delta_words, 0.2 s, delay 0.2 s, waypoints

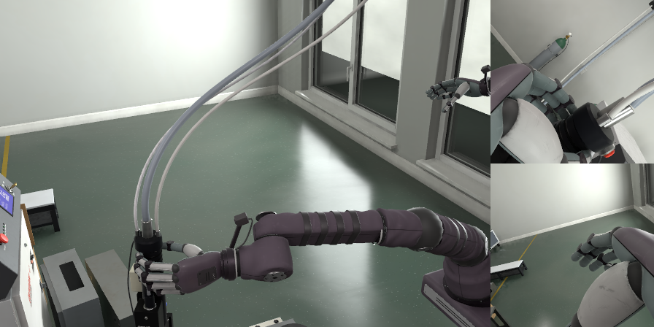R 655 574 1704, -83 55 3, -7 -17 98, 114, tips 15 -24 137, 21 109 141, 4 109 141, -13 110 136, -28 111 118. L -215 587 858, -85 0 52, 52 1 85, 40, tips 11 -15 139, 20 -70 140, 4 -71 141, -13 -72 137, -28 -79 121. Camera 1777, -2 42 91, 100 4 0

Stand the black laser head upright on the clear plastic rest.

R right 1 near 1 tipaway 0 L left 9 down 2 near 13 tipaway 0 close 14t507460488i500521493m501514495r501506498l500502500
